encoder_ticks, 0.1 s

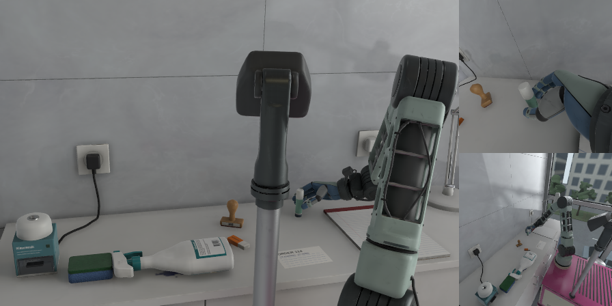R joints 47 20 22 129 77 62 -73, 733 -97 843, -13 86 -50, 99 16 2, 30, tips 13 18 105, 18 61 106, 3 61 106, -11 61 103, -23 62 92. Camera -467 427 1441, 91 -24 -33, -24 -97 2
2582,2270,2294,3513,2927,2755,1217,30,13,18,105,18,61,106,3,61,106,-11,61,103,-23,62,92

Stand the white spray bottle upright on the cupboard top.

2583,2269,2293,3511,2924,2758,1220,36,13,13,105,18,66,106,3,66,106,-11,66,103,-23,67,92
